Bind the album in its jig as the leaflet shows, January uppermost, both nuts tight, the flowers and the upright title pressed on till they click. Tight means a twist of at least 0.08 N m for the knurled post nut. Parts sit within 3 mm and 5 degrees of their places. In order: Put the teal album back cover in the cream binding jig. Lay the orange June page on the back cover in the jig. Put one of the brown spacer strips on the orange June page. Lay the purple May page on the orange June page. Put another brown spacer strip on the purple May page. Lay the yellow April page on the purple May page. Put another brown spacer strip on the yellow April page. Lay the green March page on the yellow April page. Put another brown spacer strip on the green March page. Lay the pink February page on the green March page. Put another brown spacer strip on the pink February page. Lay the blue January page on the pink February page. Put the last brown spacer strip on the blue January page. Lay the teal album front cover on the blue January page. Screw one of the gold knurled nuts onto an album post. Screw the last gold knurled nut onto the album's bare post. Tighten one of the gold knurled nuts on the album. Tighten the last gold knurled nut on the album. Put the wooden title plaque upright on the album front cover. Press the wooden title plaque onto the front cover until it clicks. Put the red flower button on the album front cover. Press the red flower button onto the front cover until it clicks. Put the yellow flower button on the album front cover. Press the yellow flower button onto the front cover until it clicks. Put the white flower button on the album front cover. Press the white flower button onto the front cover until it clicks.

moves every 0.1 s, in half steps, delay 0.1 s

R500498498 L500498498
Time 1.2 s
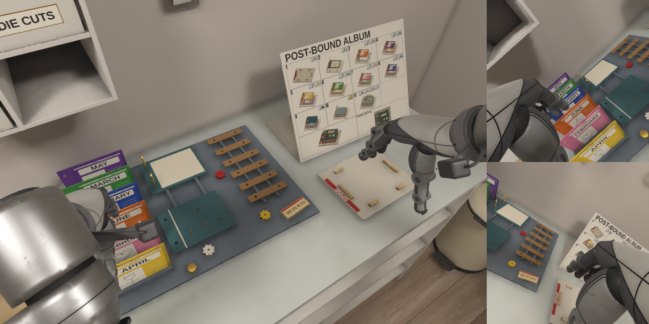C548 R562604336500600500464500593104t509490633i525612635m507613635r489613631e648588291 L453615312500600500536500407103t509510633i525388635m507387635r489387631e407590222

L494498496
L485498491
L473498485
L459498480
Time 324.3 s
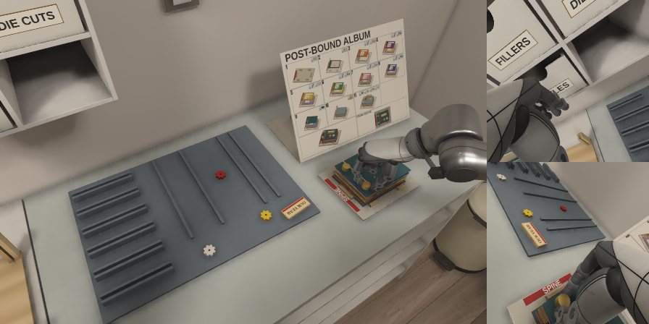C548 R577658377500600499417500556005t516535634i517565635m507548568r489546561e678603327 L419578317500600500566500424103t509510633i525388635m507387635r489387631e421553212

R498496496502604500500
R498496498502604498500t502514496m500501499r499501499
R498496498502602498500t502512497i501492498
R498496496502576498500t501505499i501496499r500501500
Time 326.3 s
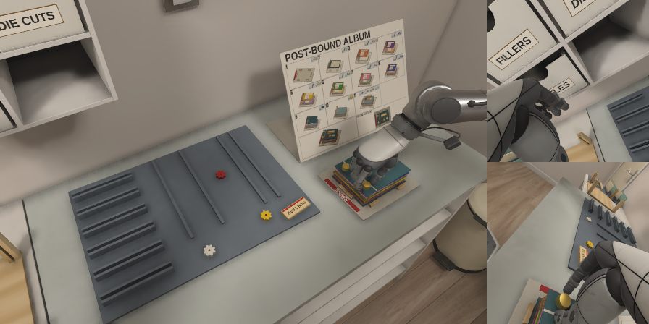C548 R577658376501600501412501453013t515530634i516572636m507546578r490544570e672578351 L419578317500600500566500425103t509510633i525388635m507387635r489387631e421553212

R500496498498394500500t500501500i500499500m499500502r500500501
R500496496498396500500t501504500i500495500
R500496496498396498500t501505500i500494500
R498496496500426498500t501504500i501494500
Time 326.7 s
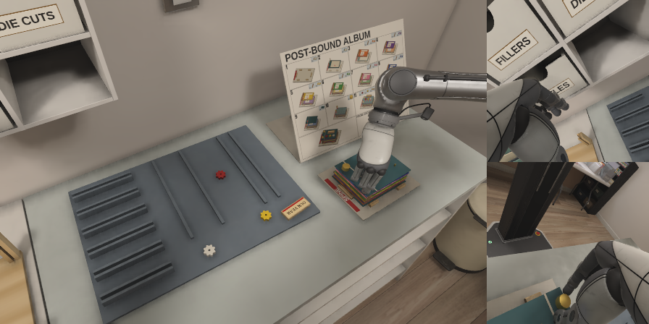C548 R577657376498600500471500404010t515532634i517569636m506547580r490544571e657583361 L419578317500600500566500425103t509510633i525388635m507387635r489387631e421553212

R498496498500468498500t501504500i500498500
Rt500501500i500496499
Rt501506498i501491497m500500498r500500499
Rt501511497i502487496m500500496r500500497
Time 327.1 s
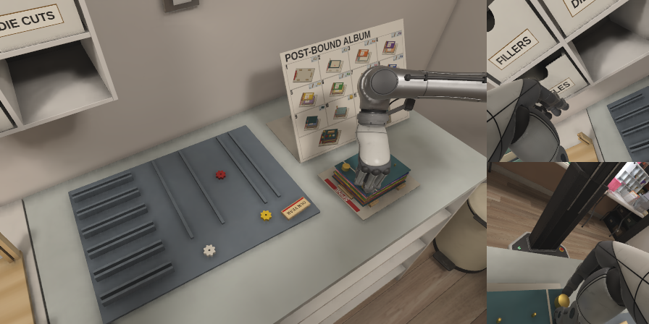C548 R577657376499600500495500400007t516533635i517566636m506547580r490544571e649585364 L419578317500600500566500425103t509510633i525388635m507387635r489387631e421553212

R500498498500510498500t501513496i502486495
R500498498500548500500t501513496m500500497r500500497
R500498498500584500500t501513496i502487496m500500497r500500497
R504498498500600500500t501513496m500500497r500500497
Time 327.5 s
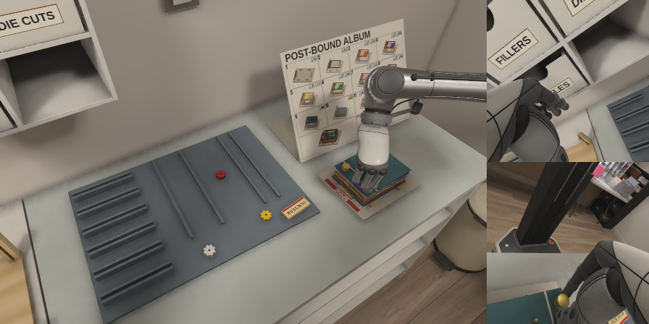C548 R576658376500600500471500404005t516534634i517564635m506547576r490544567e652584363 L418579317500600500566500424103t509510633i525388635m507387635r489387631e421553212

R504498500500604502500t501513496m500500497r500500497
R502496500500604502500t501512496m500500497r500501497
R502498498500604502500t501512497m500500497r500501497
R502498498502602502500t501513496m500500497
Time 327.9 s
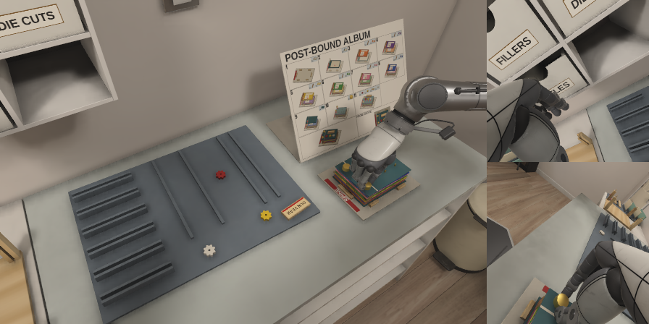C548 R577658377501600499412501452005t516535634i517564635m507547572r490544563e668580354 L419578317500600500566500425103t509510633i525388635m507387635r489387631e421553212

R500498494502598502500t501513496m500500497r499501498
R498498492502598502500t501513496m500501497e539584414
R498498492502600504500t501513496r500501499e518640387
R500496496502604502500t501513496r500501499e485662379
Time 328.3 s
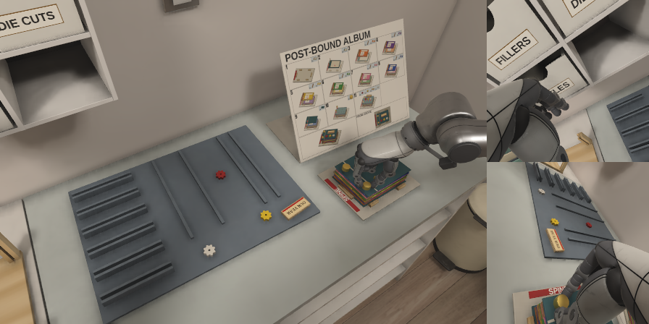C548 R577658377501600499403501525006t516533634i517563635m507548568r489546561e679585341 L419578317500600500566500424103t509510633i525388635m507387635r489387631e421553212

R500496496502606500500t501514496i501490496
R498496494502606500500t501513496
R496496494504604500500t502514497i502490497
R496496496502604498500t502513497
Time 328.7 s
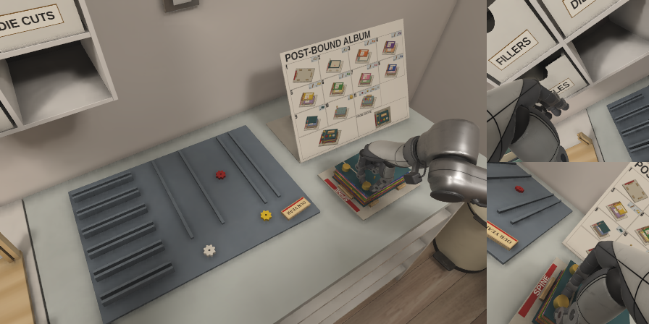C548 R578658377499600499449501586006t516533634i517563635m507548568r489546560e671617317 L419578317500600500566500424103t509510633i525388635m507387635r489387631e421553212

R496496496502596498500t501510498i501492498
R496498494502562498500t500503499i500497499
R496498496500528498500t500499500i500500499
R498498498500510498500
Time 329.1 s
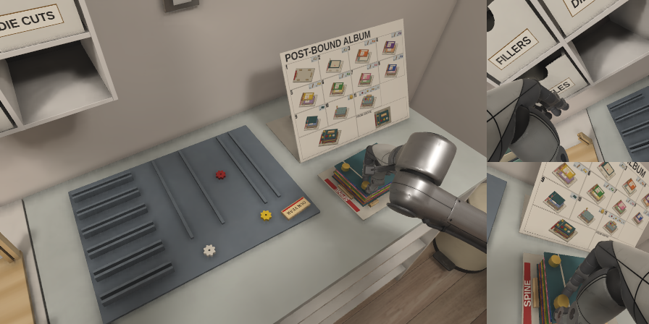C548 R577657376498600500504500600007t516533634i517565636m507548568r489546560e649635307 L418578317500600500566500424103t509510633i525388635m507387635r489387631e421553212

R498498498500498498500t500499499i500499499
R498498498500456498500i500500499e555468521
R500498498502414500500t500497500i500502500
R504498498500396502500t499496500i499504500
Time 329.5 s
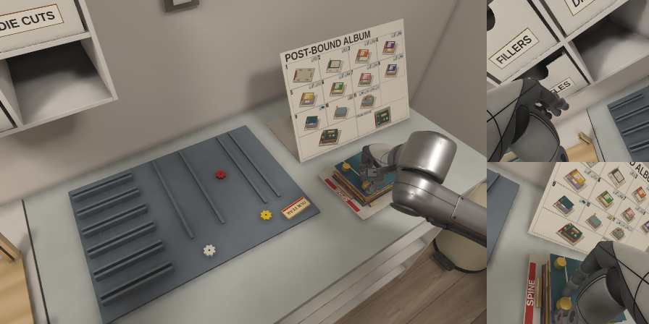C548 R576657377500600500484500599010t515531634i517566635m507548568r489546560e651634309 L418579316500600500566500425103t509510633i525388635m507387635r489387631e421553212

R504498498500394502500e614382568
R502498498500396502500t500499500i500503500m500500502r500498504
R500498498498396504500t500501500i500503500m500499508r500497507
R500498498498394504500m500499506r500498508
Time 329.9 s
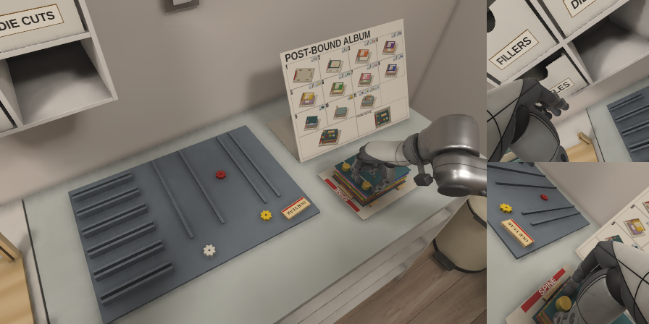C548 R576658376501600501418501558015t515528634i516570635m507548569r489545562e675610322 L419578316500600500566500425103t509510633i525388635m507387635r489387631e421553212

R502496498498396502500e499334624
R506496502498402502500t500503500i500498500m500500506r500500504
R506496504498406502500t501508499i501492499m500500504r500500501e452424583
R504494500498404502500t501512497i502488497m500501498r500500497
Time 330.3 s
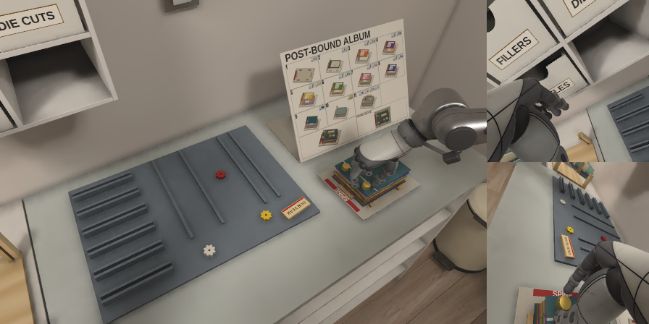C548 R577658377501600501401501485012t515531634i517571635m507547577r489543570e676577347 L419578317500600500566500425103t509510633i525388635m507387635r489387631e421553212

R500494496496398502500t499496501i499503501m500500502r500500501
R498494496496396500500t499493501m500500502
R498494496498396500500t499495501i499504501m500500504
R500496496498394498500t500506499i500495499m500500501
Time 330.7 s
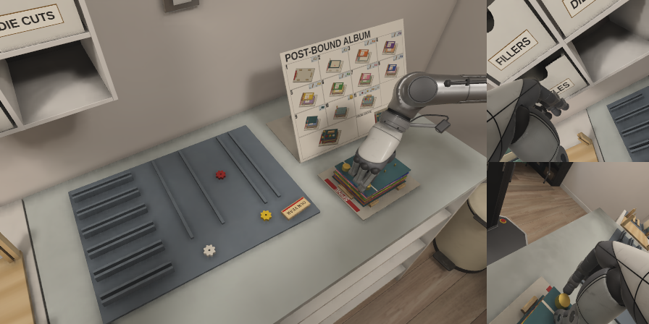C548 R577658376499600501438500422014t515530634i516572636m507547579r489543571e664577358 L419578317500600500566500425103t509510633i525388635m507387635r489387631e421553212

R500496496500396498500t500501500i500498500m500500501
R498496496500430498500t500503500i500496500
R500498498500472496500t500503500i500496500
R502498498i501495500
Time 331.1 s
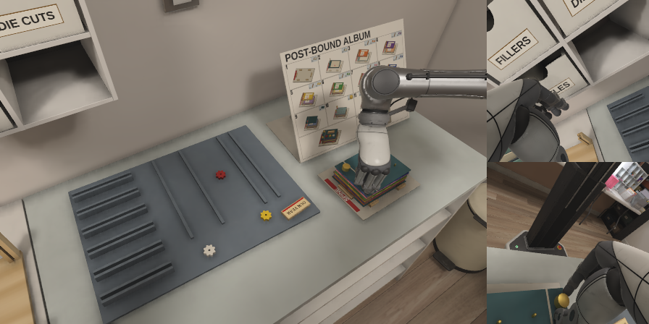C548 R576657376499600500494500400009t516533634i516568636m507547580r489543571e650582365 L418578317500600500566500425103t509510633i525388635m507387635r489387631e421553212

Rt500503500i500499500
Rt500503499i501495498
R500498498500510500500t500508498i501491497m500500497r500500498
R500498498500548500500t501512497i502487496r500500497
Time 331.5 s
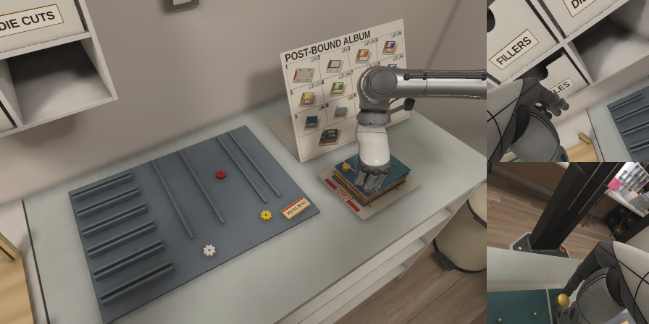C548 R576657376500600500494500400006t516534634i517566635m507547580r489543571e649583365 L419578316500600500566500425103t509510633i525388635m507387635r489387631e421553212

R502498498500584500500t501511496m500500496r500500497
R502498498500600502500t501512496i502488496m500500497r500500497
R502498498500604502500t501512496m500500497r500500497e572468462
R502498500500604502500t501513497m500500497r500501497
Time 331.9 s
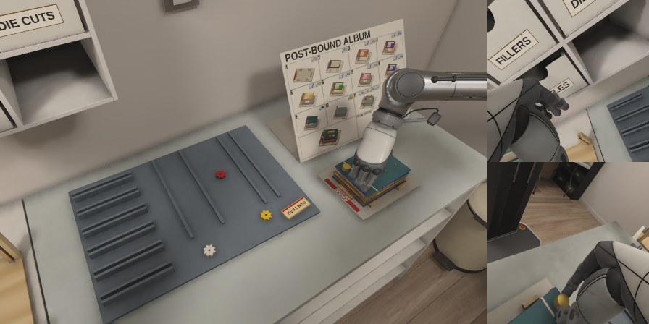C548 R576658376501600500437500423005t516535634i517565635m507547575r489544567e660580360 L419578317500600500566500424103t509510633i525388635m507387635r489387631e421553212

R502498500500602502500t501512497m500500497r500501497
R500498498500602502500t501512497m500500497r500501497e561502445
R498498494502602504500t501512497m500500497r500501497e559576409
R498498494502602504500t501513496m500500497e544632383
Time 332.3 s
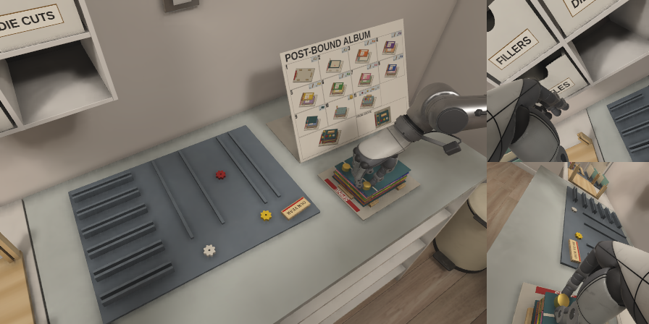C548 R577658377502600499401501489005t516534634i517564635m507548571r489545563e674575351 L419578317500600500566500424103t509510633i525388635m507387635r489387631e421553212

R500496496502604502500t501513496i501491497m500501497r500501498
R500496496504606502500e475664375
R498496496504606500500
R498496496502604500500t502514496r500501500
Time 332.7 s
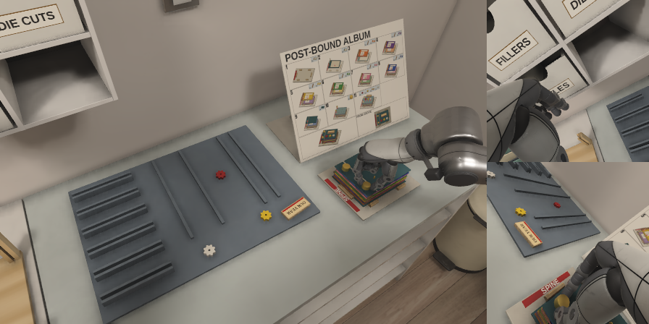C548 R577658377499600499421501562006t516534634i517564635m507549568r489546560e678604326 L419578317500600500566500424103t509510633i525388635m507387635r489387631e421553212

R498496498502604500500
R498496498502604498500t502513496
R496496496502594496500t501509497i501493498
R496496496502558496500t500503499i500498499
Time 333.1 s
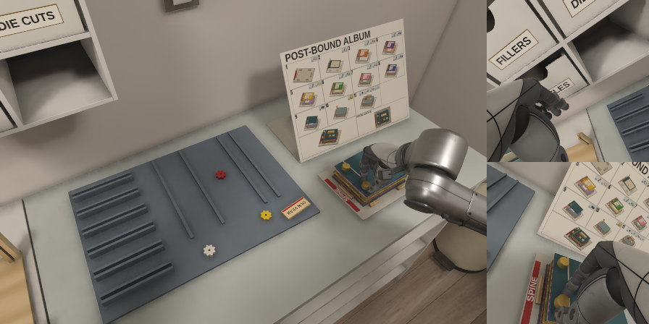C548 R577657377498600499487501599006t516534634i517564635m507549568r489547560e657631308 L419578317500600500566500425103t509510633i525388635m507387635r489387631e421553212

R496496496502524498500t500499500i500501500
R500498498502510498500
R500498500500496498500t500499500
R500498500500452500500t500499500i500500499
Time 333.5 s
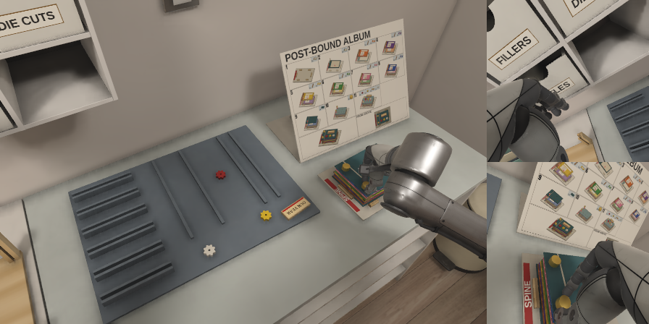C548 R577657376499600500506500600009t516532634i517567635m507549568r489547560e646637306 L419578316500600500566500425103t509510633i525388635m507387635r489387631e421553212

R500498500500412500500t500497500i500503500e614430534
R504498498500396502500t500496500
R504498498500394502500
R502498498500396504500t500499500i500502500m500500502r500498503
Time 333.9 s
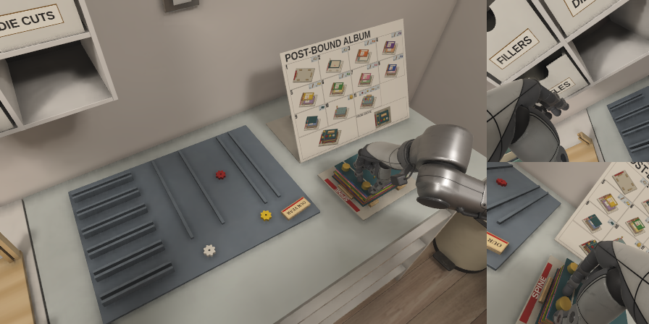C548 R577658376501600500445501584014t515529634i517569635m507549568r489547560e664624313 L419578316500600500566500425103t509510633i525388635m507387635r489387631e421553212

R500496498498396504500m500499508r500499505
R500498496498394502500t500501500i499502500r500499506
R502496498498396504500m499501504r500499505
R506496502498400502500m499500502r500498504e472372610
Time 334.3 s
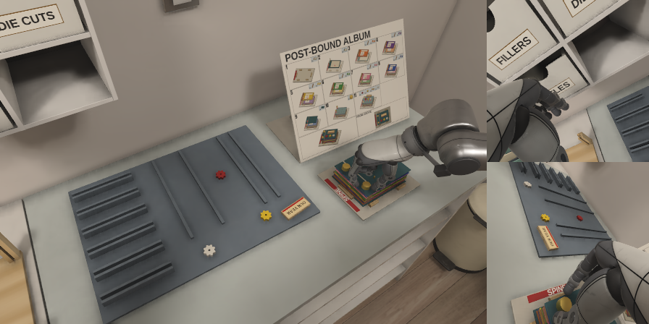C548 R576658376501600501402501519014t515529634i516572635m507547575r489545566e679594334 L419578317500600500566500425103t509510633i525388635m507387635r489387631e421553212

R506496504498404502500m500500502
R502494498498400502500m500499503
R500494496496396502500
R498496496496394500500r500500501
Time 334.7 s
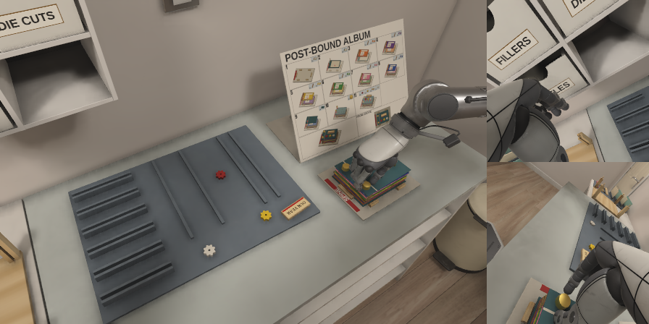C548 R577658376500600502415501448014t515530634i516572635m507547578r489543569e671576353 L419578317500600500566500424103t509510633i525388635m507387635r489387631e421553212

R498496496498396500500t500501500i500499500m500500502r500500502
R500496496498396498500t500504500i500496500m500500502
R500496496500402498500
R498496498500438498500t500504500i500496500
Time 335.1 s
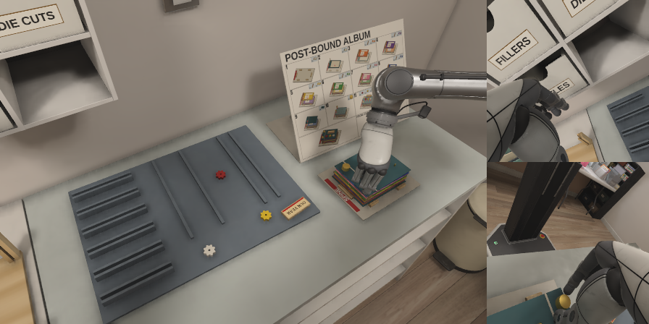C548 R577657376498600500477500403010t515532634i516570635m507547579r489543571e656582362 L419578317500600500566500425103t509510633i525388635m507387635r489387631e421553212

Rt501504500i501496500
R502498498500496498500i501496500
Rt500501500i500499500
Rt500505498i500495498m500500499r500500499
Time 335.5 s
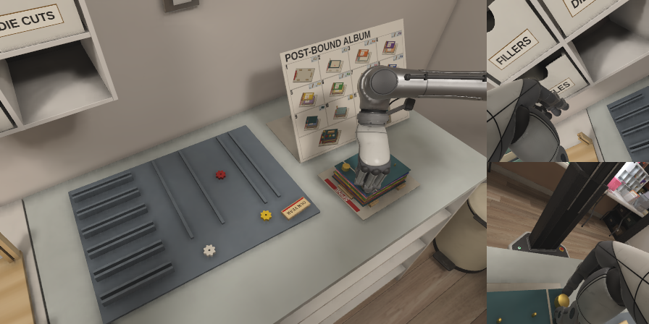C548 R577657376499600500494500400007t516534634i517567636m507547580r489543571e649584365 L419578316500600500566500425103t509510633i525388635m507387635r489387631e421553212

R500498498500520500500t501510497i501490497m500500497r500500497
R500498498500560500500t501513496i502488496m500500496
R502498498500590500500t501512497r500500497
R502498498500602500500t501512497m500500497r500500497
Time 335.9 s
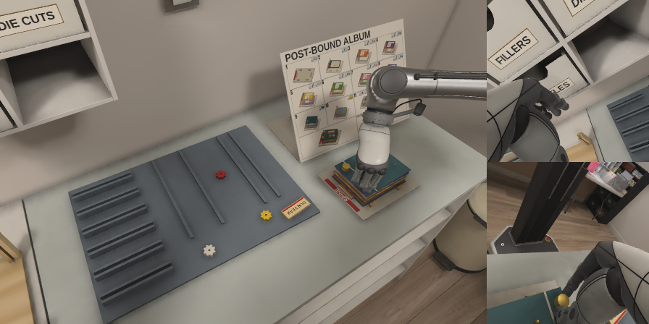C548 R576657376500600500466500406005t516535634i517566635m507547576r489543568e653583363 L418578317500600500566500424103t509510633i525388635m507387635r489387631e421553212

R502498498500604502500t501513497m500500497r500500497
R502498498500602502500t501512497m500500497r500501497
R502498498500602502500t501513496m500500497r500501497
R500498496502600502500t501512496m500500497r500501497e557506443
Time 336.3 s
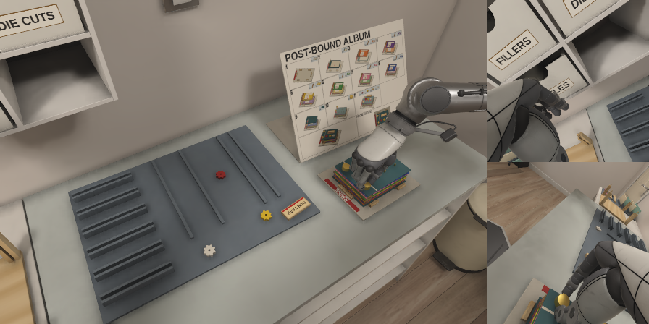C548 R577658377502600499410501457005t516535634i517566635m507547573r489544564e669578354 L419578316500600500566500425103t509510633i525388635m507387635r489387631e421553212

R498498496502598504500e552564417
R498498494502600504500t501512496m500500497r500501498e534618394
R498496496502604502500
R498496498504606502500t501514496m500501498r500501499
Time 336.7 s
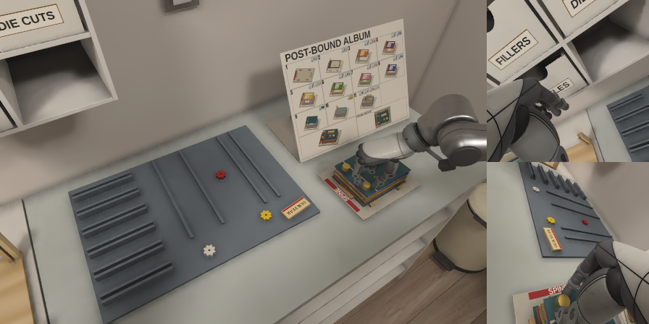C548 R577658376500600498405501531005t516534634i517565635m507547569r489545561e679588338 L419578317500600500566500424103t509510633i525388635m507387635r489387631e421553212

R498496498504604500500
R498496498504604500500t501513496m500501499r500501499
R498496498502604498500
R498496498502604498500
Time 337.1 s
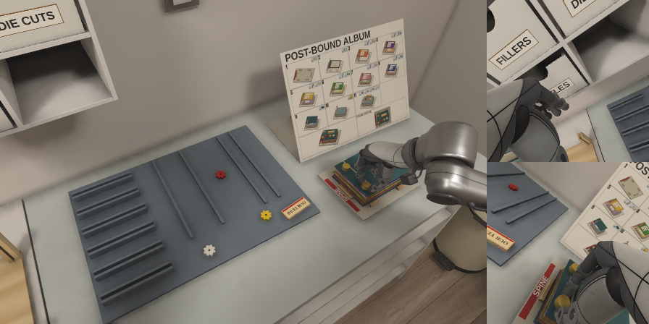C548 R577658377499600499455501589006t516534634i517565635m507548568r489546560e669620315 L419578317500600500566500424103t509510633i525388635m507387635r489387631e421553212

R498496496502588498500t501508498i501494499
R498496496502552498500t500501500i500499500
Rt500499500i500500499
R500496500500504498500t500499500i500500499
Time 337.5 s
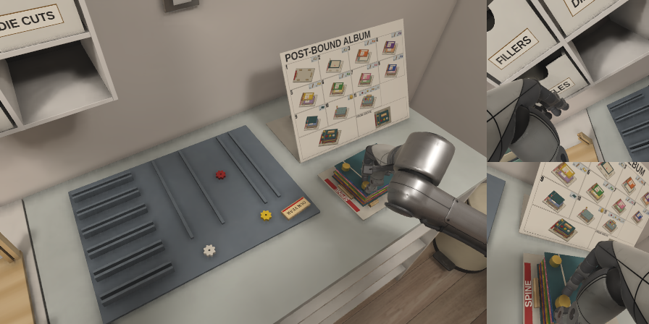C548 R577657376498600500505500600008t516533634i517566635m507548568r489547560e648636306 L418578317500600500566500424103t509510633i525388635m507387635r489387631e421553212

Rt500499500
R500494498i500501500
R500486498t500496499i500504500
R502474498t499496500i499506501m500500502r500498505
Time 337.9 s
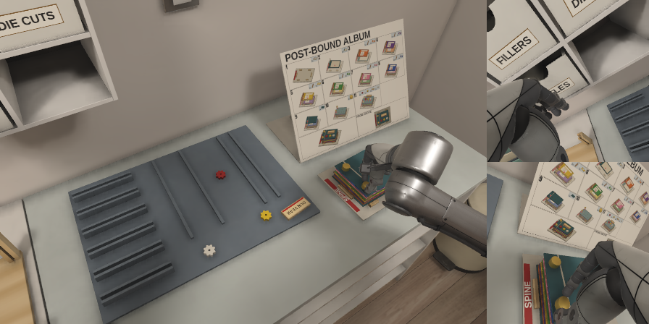C548 R577656376499600499505501600010t515532634i517567635m507548568r489547560e646637307 L419578316500600500566500425103t509510633i525388635m507387635r489387631e421553212

R502468500m500499508
R502470500m500499509r500499506
R502478498i500501500m499499507r500499506
Rm499500505r500499505
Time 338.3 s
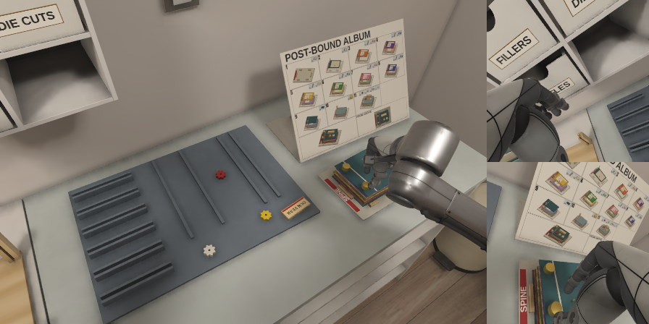C548 R577650376499600500505500600016t515528634i516573636m507547576r489545566e645636309 L419578316500600500566500425103t509510633i525388635m507387635r489387631e421553212

Rm500500502r500499504
Rm500500502
hold
R502498500
hold
Rt500497500i500504501m500500503
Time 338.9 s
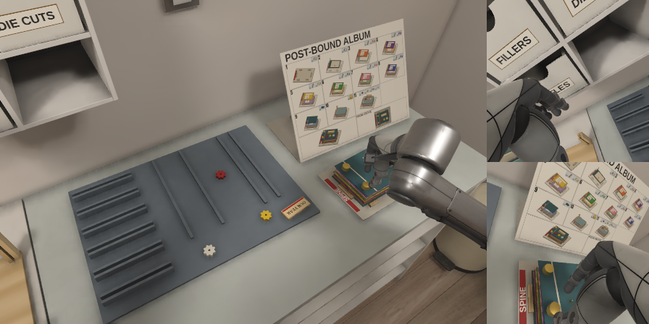C548 R577650376499600499505501600016t515528634i516574635m507547579r489543571e645636310 L419578316500600500566500425103t509510633i525388635m507387635r489387631e421553212

Rt498487502i500514502m499502518
Rt496474502i503524502m498520542
Rt495469499i507529499m499553549
Rt497477496i505521497m500556533
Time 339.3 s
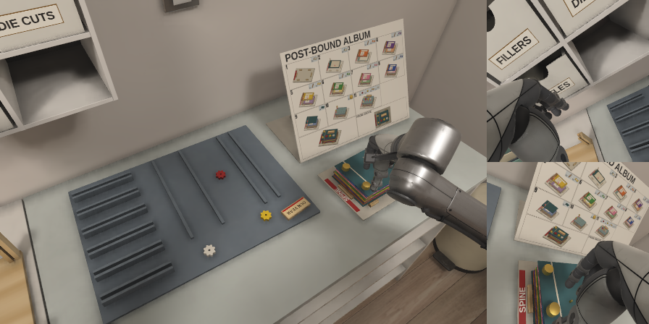C548 R577650376499600499505501600040t512513637i517589638m506550603r489543571e645636310 L419578316500600500566500425103t509510633i525388635m507387635r489387631e421553212

Ri506513497m502541511
Rm502520501
Rm501508499
Rt500502500i500497500m500500499
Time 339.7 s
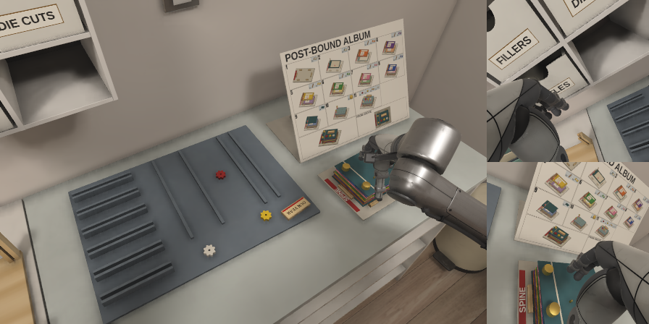C548 R577650376499600499505501600103t509491633i525612635m507609636r489543571e645636310 L419578316500600500566500425103t509510633i525388635m507387635r489387631e421553212

R498498500500492500500t501506501i500493501m500494500
R496500504502482500500t501509501i500491501m500491500
R495500510502468500500t502510500i500490500m500490500
R493500514500454500500t502510500i500490500m500490500
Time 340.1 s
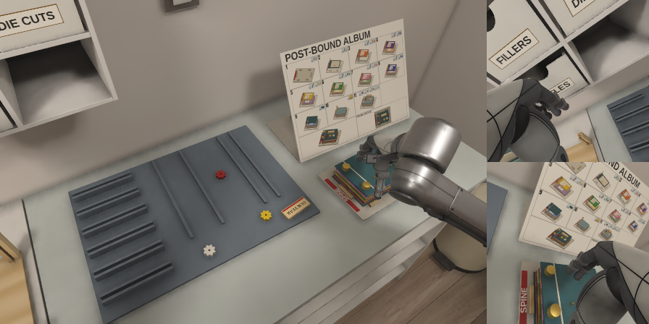C548 R576650377500600500499500600092t510497634i525605636m507606636r489543571e647635311 L418578316500600500566500425103t509510633i525388635m507387635r489387631e421553212

R491500519500444502500t502510500i500490500m500490500
R491502521500438502500t502510500i500490500m500489500e562446539
R489500521500436502500t502511500i500490500m500489500e559440547
R489500519500438502500t502510500i500490500m500489500e551438549
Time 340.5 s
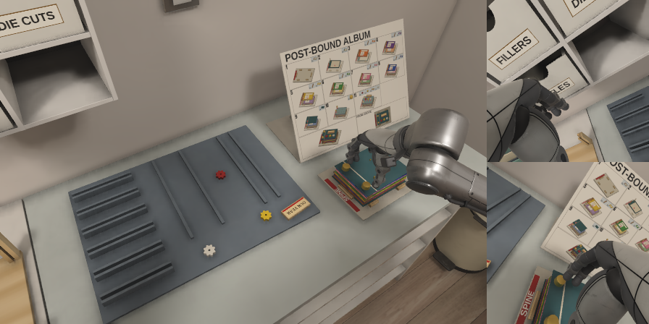C548 R574651381500600500460500591066t512510634i525591636m507592635r489543571e658627317 L419578316500600500566500425103t509510633i525388635m507387635r489387631e421553212

R489500519500438502500t502510500i500489500m500490500e543436552
R489498521500438504500t501509500i500489500m500490500
R487498521500438504500t501507500i500495500m500495500
R487498521500438502500t500502500i500497500m500496500
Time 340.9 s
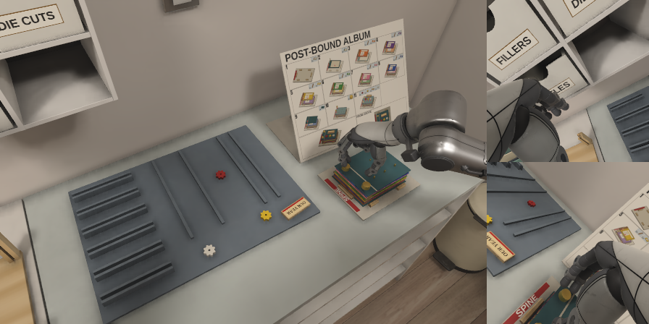C548 R571651385501600500422501563039t514523634i525577636m507578636r489543571e668613329 L419578317500600500566500425103t509510633i525388635m507387635r489387631e421553212

R489500519500440502500t500502500
R491500517500446502500t500502499i500496499m500497499r500500499
R493496512500460502500t500499500i500499500m500499500r501500500
R496496508498474502500t500499500
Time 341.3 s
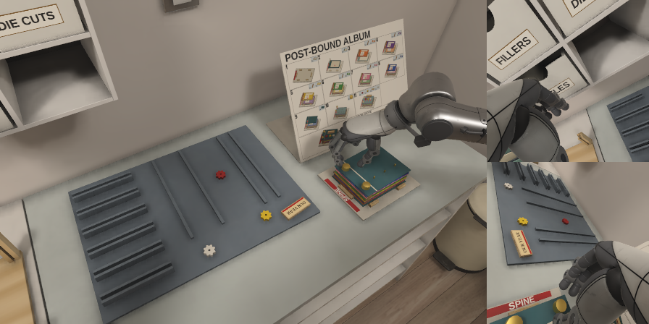C548 R568652390500600500403500523031t515527634i525574635m507574635r489543571e669597342 L419578317500600500566500425103t509510633i525388635m507387635r489387631e421553212

R498496502498486502500t500504500i500498500m500498500r500500499
Rt500501501i500501500m500501500r499500500
Ri500501500m500501500
Rt500499500r500500501
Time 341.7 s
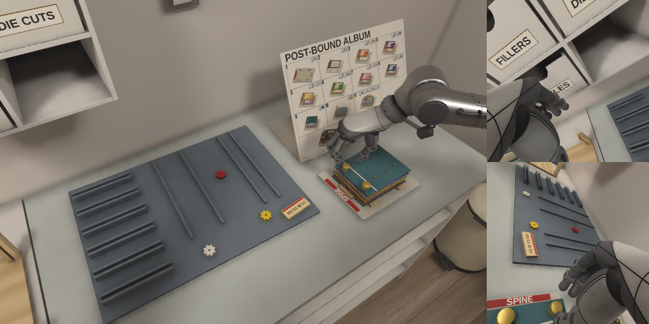C548 R567651391499600500401499510028t515528634i525573635m507573635r489543571e668593346 L419578317500600500566500425103t509510633i525388635m507387635r489387631e421553212

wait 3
R502498498
hold
hold
R500502498
R500506498
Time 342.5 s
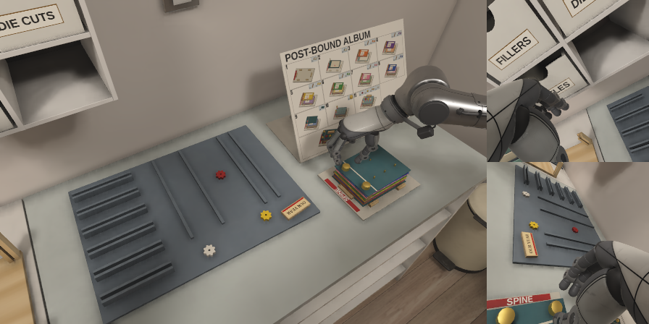C548 R568652391499600500401499511031t515527634i526574636m507574635r489543571e668593346 L419578317500600500566500425103t509510633i525388635m507387635r489387631e421553212

R500510498
R500516498502500498500
R502518498
R502516498
